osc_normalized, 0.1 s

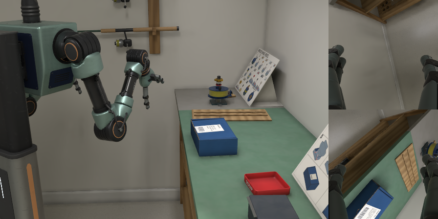R 489 -225 197, 59 11 -80, 80 9 60, 126, tips 0 -75 145, 12 73 147, -12 74 147. L 490 225 198, 59 -11 -80, -80 -25 -55, 126, tips 0 75 145, 12 -74 146, -12 -74 146. Base. Camera -829 -1230 664, 77 55 -31, 58 -82 -2

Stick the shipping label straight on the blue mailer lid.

done
